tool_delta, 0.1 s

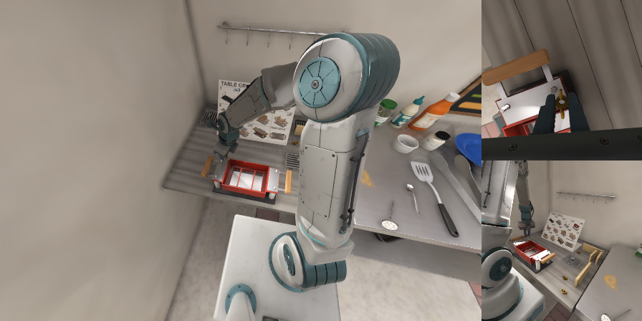R -73 575 428, -18 98 10, 47 0 88, 16. Base. Camera 717, 0 82 57, 100 0 0

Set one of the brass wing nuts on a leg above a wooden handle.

R511489502501501499485 B500500500
